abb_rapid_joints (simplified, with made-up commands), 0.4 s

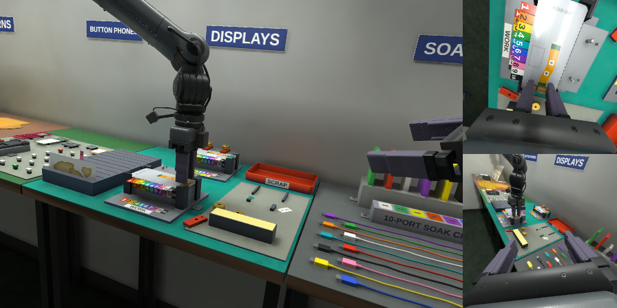R joints -66 48 -24 143 9 6 154, 173 -89 250, 69 68 -26, 72 -58 38, 94. L joints 67 59 -105 111 -60 -23 46, 346 306 76, 0 0 -100, 100 -2 0, 26. Torso joints 592. Base. Camera -270 28 316, 93 26 -25, 29 -95 10
T_ROB_R: MoveAbsJ [-66.3,48.3,-24.4,143.4,9.1,6.5,153.9], v10, fine, tool0;
T_ROB_R: g_MoveTo 94.0;
T_ROB_L: MoveAbsJ [66.7,59.4,-105.2,110.6,-60.1,-22.8,45.6], v10, fine, tool0;
T_ROB_L: g_MoveTo 26.1;
Set_torso [592.2];
Set_base [0.0,0.0,0.0];

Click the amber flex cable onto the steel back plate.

T_ROB_R: MoveAbsJ [-66.7,48.6,-24.2,143.6,9.3,6.5,153.9], v10, fine, tool0;
T_ROB_L: MoveAbsJ [66.9,58.4,-107.3,109.2,-57.9,-22.8,45.0], v30, fine, tool0;
Set_torso [591.0];
